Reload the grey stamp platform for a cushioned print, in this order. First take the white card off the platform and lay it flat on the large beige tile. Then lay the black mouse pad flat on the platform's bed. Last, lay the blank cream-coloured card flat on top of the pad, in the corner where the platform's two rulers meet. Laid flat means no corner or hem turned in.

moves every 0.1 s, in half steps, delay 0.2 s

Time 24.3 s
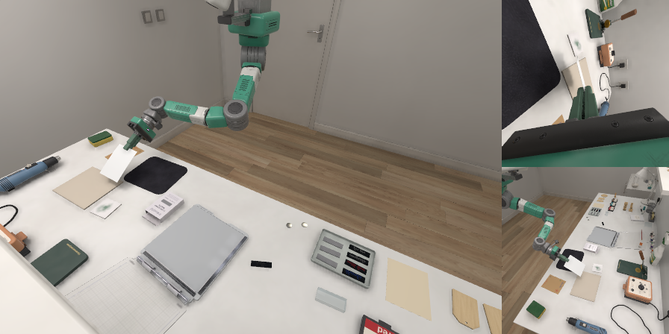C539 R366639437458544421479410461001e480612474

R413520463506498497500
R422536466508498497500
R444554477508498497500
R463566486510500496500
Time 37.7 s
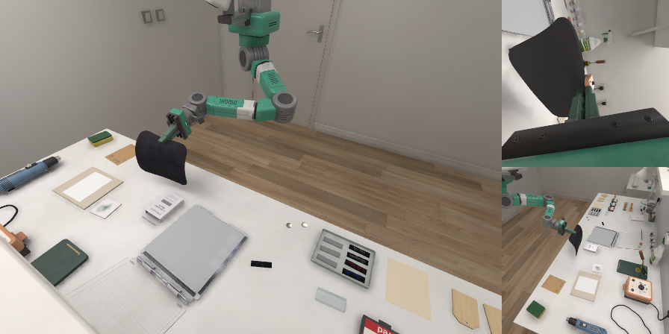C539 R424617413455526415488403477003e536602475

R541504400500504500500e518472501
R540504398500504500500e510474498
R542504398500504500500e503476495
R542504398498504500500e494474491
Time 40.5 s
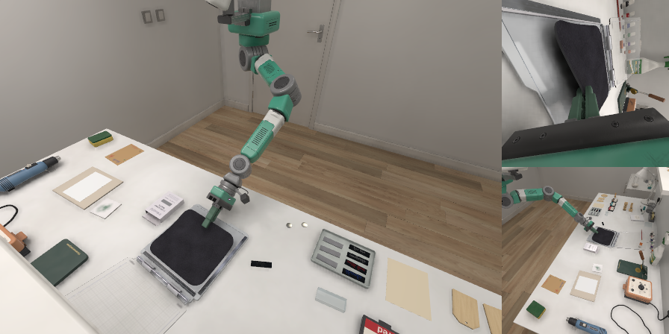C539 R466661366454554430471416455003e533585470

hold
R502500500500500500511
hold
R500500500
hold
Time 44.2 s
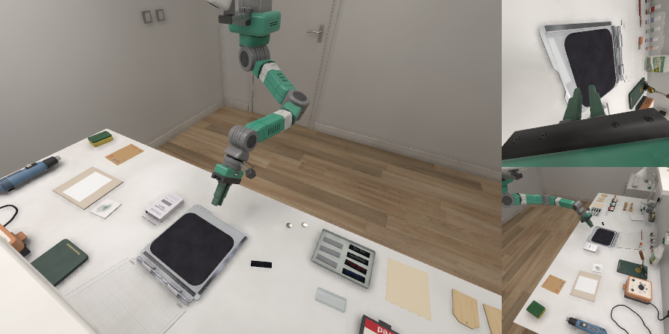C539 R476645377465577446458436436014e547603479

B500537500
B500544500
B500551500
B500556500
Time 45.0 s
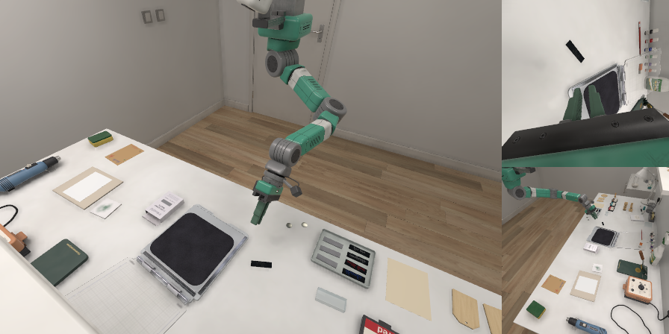C539 R516645355465577446458436436014e583603459

B500571500
B500570500
B500570500
B500568500
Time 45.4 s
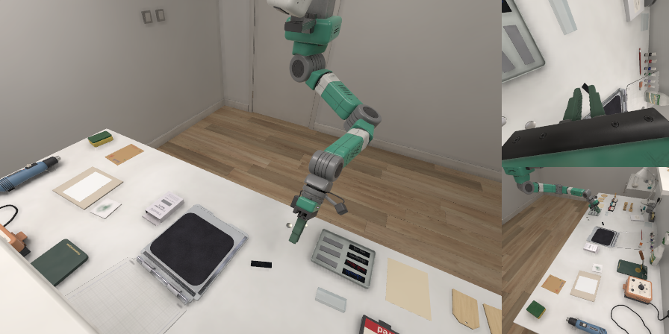C539 R540645342465577446458436436014e611603444

B500567500
B501564500
B501560500
B500555501
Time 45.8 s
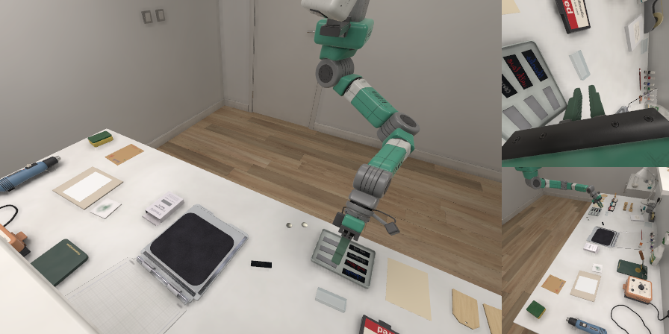C539 R567645328465577446458436436014e637603430

B500550501
B500545500
B500538500
B500531500
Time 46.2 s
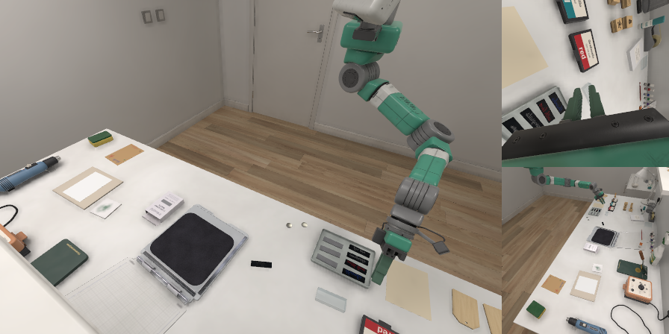C539 R588645316465577446458436436014e657603420

B500523500
B500515500
B500508500
hold
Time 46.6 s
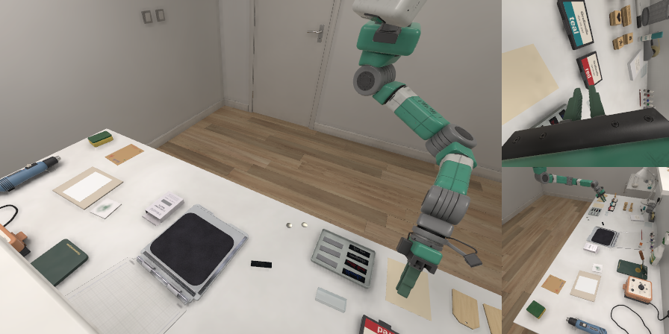C539 R596645312465577446458436436014e666603415

hold
R502504502502500500500
R520520513509496494500
R540540524518492489500
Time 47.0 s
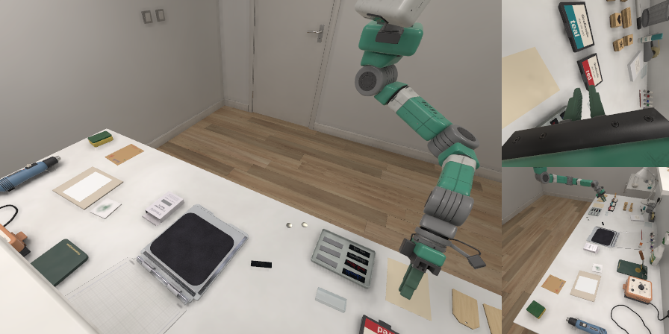C539 R596646312465577446458436436014e667603415

R551552530526488486500
R552554532528488485500
R547548529524490486500
R543542526522490488500
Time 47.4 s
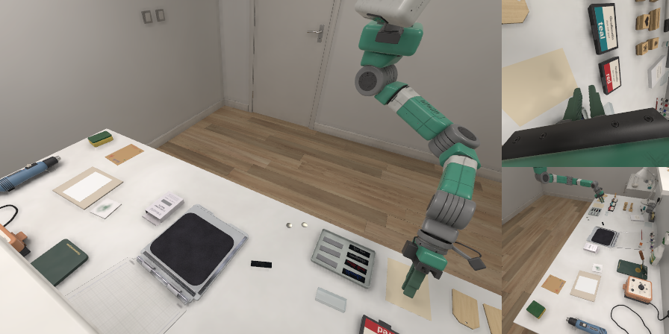C539 R606655318476587458458451423014e668603415

R532534521517492491500
R523524515513496494500
R513514508507498495500
hold
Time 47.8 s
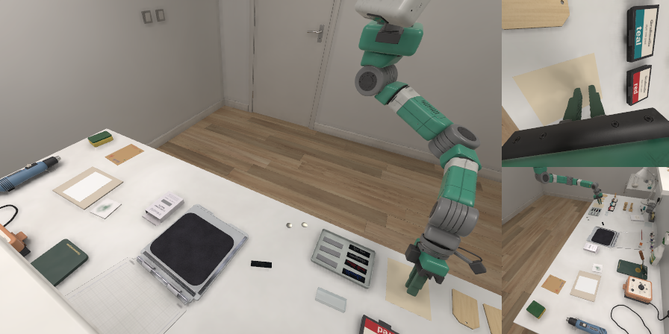C539 R613663322484593468460464416014e667604415

R500500500
hold
hold
hold
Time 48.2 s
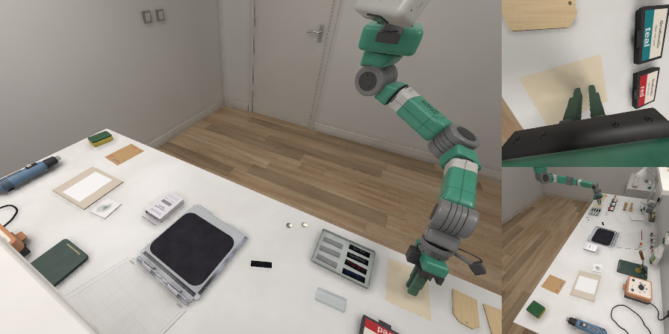C539 R614663323485594469459466415014e667603415

R498502500
R500506500
R500510500e500498498
R500512500
R500512500
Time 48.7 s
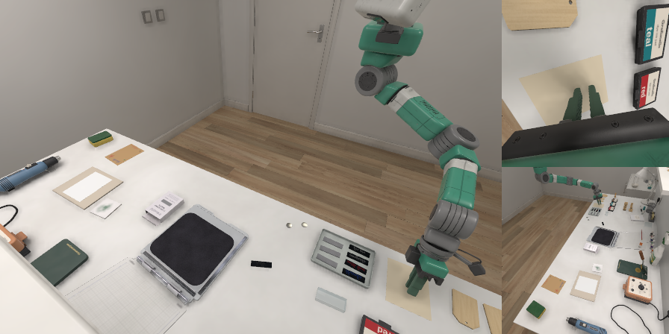C539 R614664323485594469459466415014e667603415

R500512500
R500500500
hold
hold
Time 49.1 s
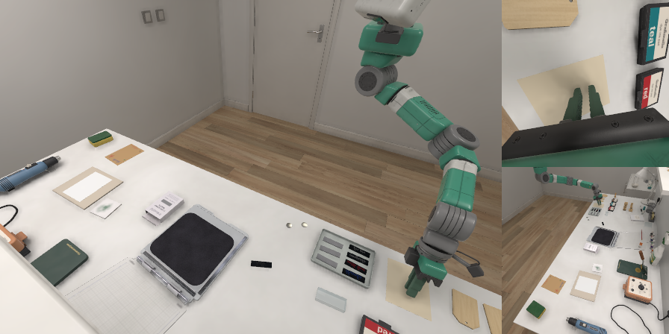C539 R614665322485594469459466415014e667604415

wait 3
R500502500
R503504504
R509504517
R518504534502500500500
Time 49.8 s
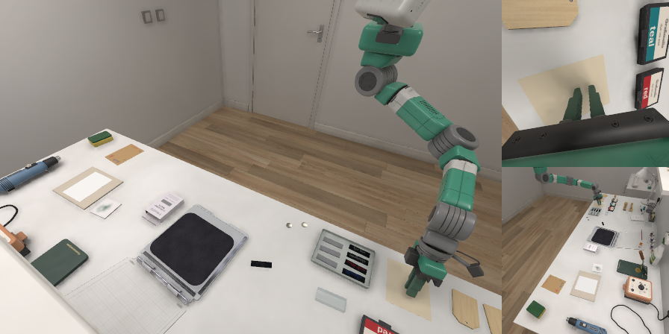C539 R614665323485594469459465415014e667604415

R526504548
R529504554502500500500
R526504550
R521504541e533500527
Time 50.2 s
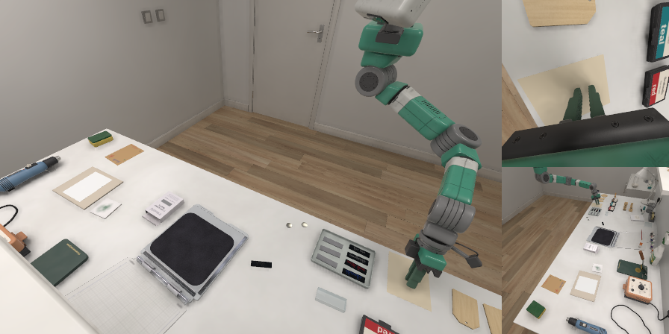C539 R619665332486594470460466415013e675606421

R512498524e518496513
R506488509
R500472500
R500464498
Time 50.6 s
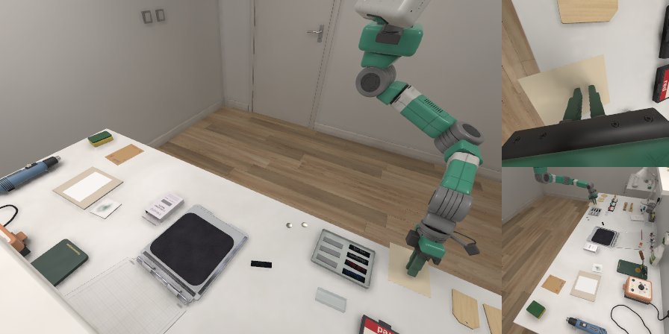C539 R622665337486594470460467415014e680606425

R500476500
R500492502
hold
R500500500
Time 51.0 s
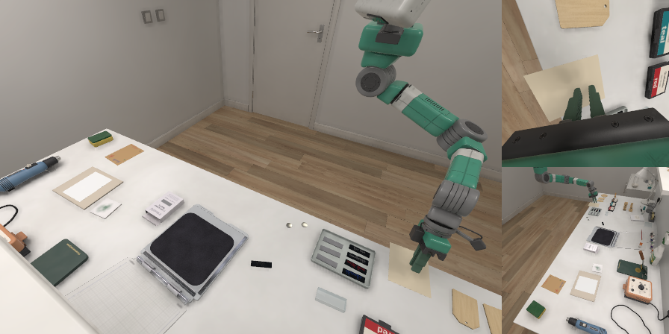C539 R622660337485594470459467415014e680603425

R502500502498500500527
R509498519487500506500
R519496540476500512500
R525496553470500515500
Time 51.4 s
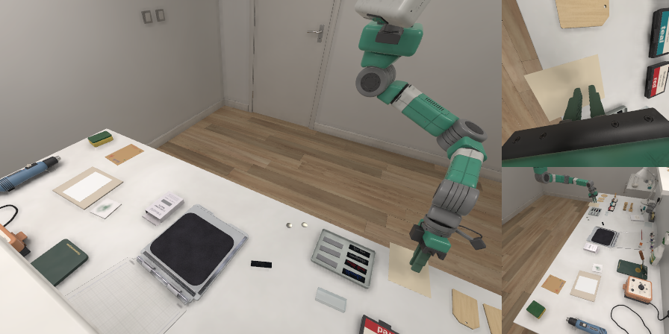C539 R622659338484593466460463416035e683605428

R523494553468500515500e552546607
R520492549468500515500
R520494549468500515500
R522494551466500516500
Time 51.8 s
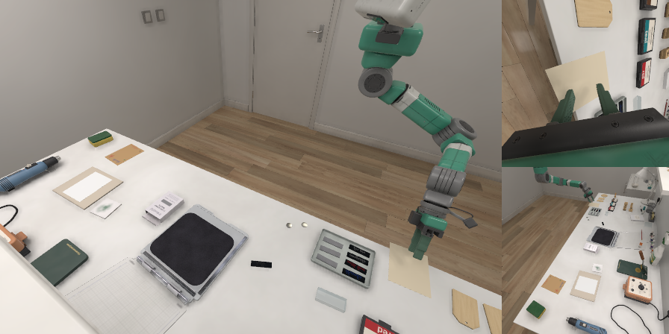C539 R627658349475580446465440427041e694615450

R520496549468500517500
R519504542468500517500
R515514530466500516500
R507530517466500516500
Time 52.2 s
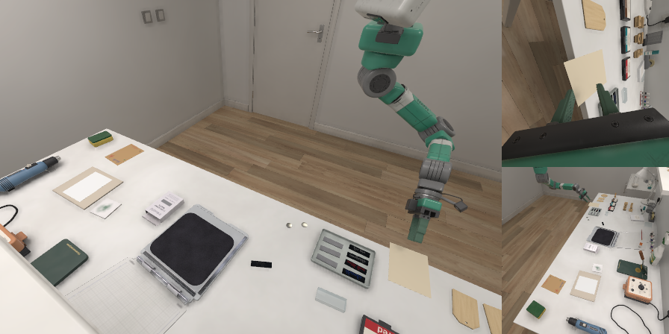C539 R632658360465559427475419447041e695626475

R498542500470500515500
R491540479477500510500
R484528466487500506500
R484514464492500503500
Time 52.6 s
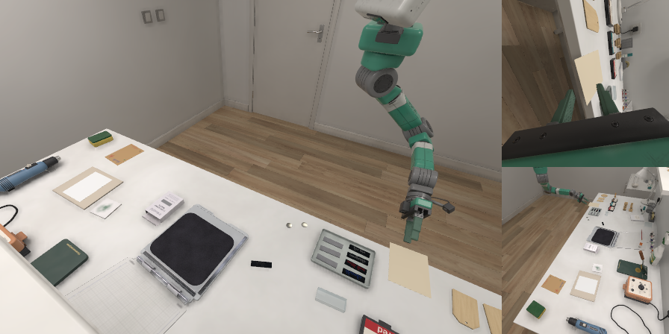C539 R631665358461540417483408464041e689635487

R487506470
R494502485500500500500
R497502494
hold
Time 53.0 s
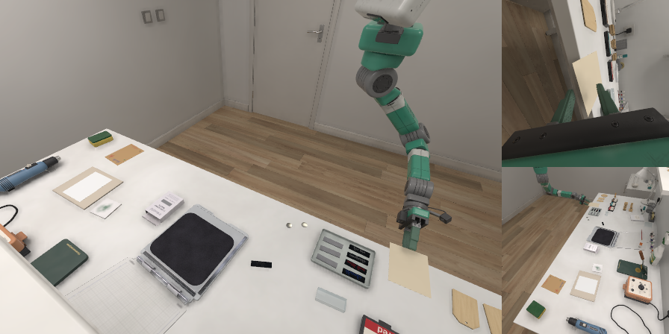C539 R629667353460538416484407466041e686638482

hold
R500498500500500500460
hold
hold
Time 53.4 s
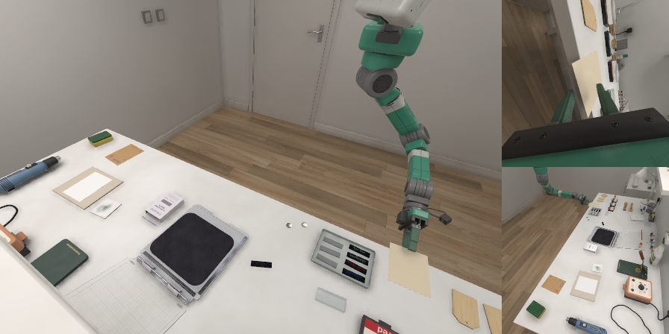C539 R629667353460538416484407466029e686638482

hold
R500496500
R497472492e498500490
R491442481e500498478
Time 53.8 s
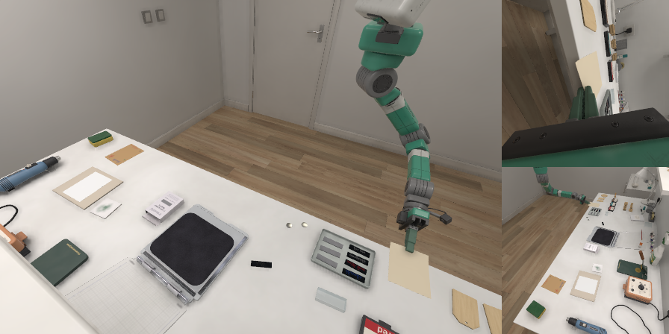C539 R629666353460538416484407466001e686638482

R483416472e502494465
R477404469e503490453
R461408474e493496446
R440418477500502500500e482504440
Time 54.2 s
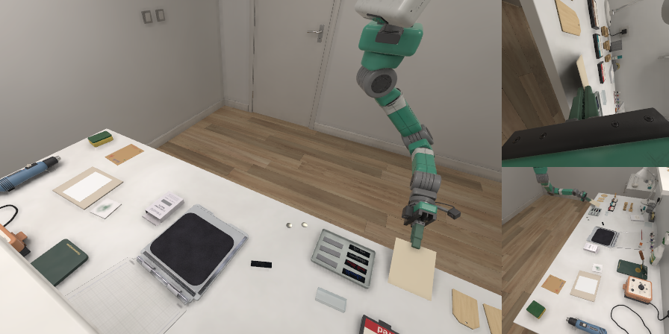C539 R626650348460538417484408465001e687637475

R415444485
R400468494500502500500
R393486501502502500500
R389496506502502498500
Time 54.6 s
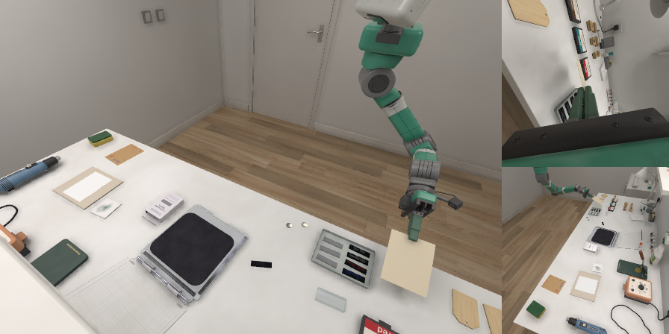C539 R609638345459539417483408465001e680639462

R389500504502504498500
R389502506
R389502506502502500500
R389502506502502500500
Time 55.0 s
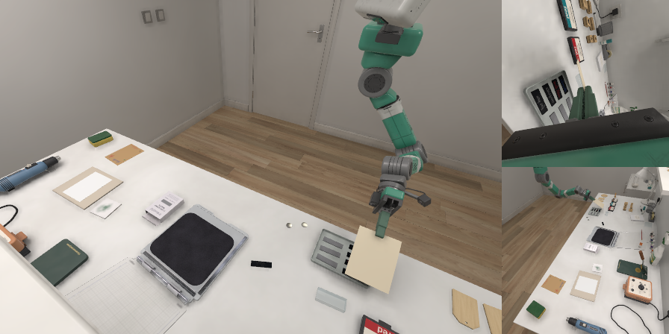C539 R586637346458541419481409464001e668644451

R389502506502504500500
R391500505
R389500506500502500500
R389500506502504500500
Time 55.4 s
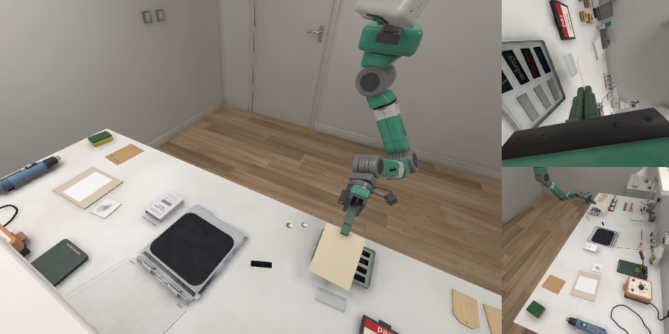C539 R559638347456542420480409463001e653646440

R392500507502504498500
R393500505
R389500506502502500500
R389500506502504500500
